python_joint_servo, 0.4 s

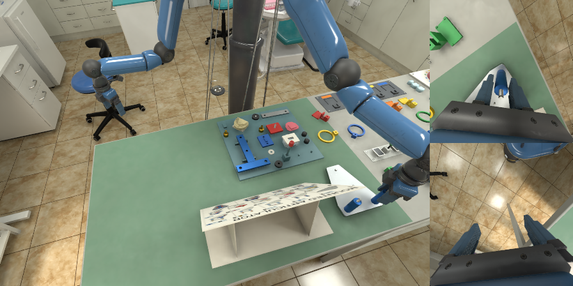R joints 24 15 88 0 -103 -24, 492 -397 66, 0 0 -100, 0 100 0, 94. L joints 66 46 37 0 -83 -151, 325 761 71, 0 0 -100, 100 8 0, 35. Torso joints 770. Base. Camera 870 462 761, -51 -36 -79, -53 85 -4
right.servo_j([0.414, 0.269, 1.529, 0.000, -1.799, -0.414])
right.gripper.move(0.094)
left.servo_j([1.148, 0.803, 0.650, 0.000, -1.453, -2.637])
left.gripper.move(0.035)
torso.move(0.770)
base.move(0.000, 0.000, 0.000)

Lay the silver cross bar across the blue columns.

left.servo_j([1.147, 0.774, 0.794, 0.000, -1.569, -2.638])
left.gripper.move(0.032)
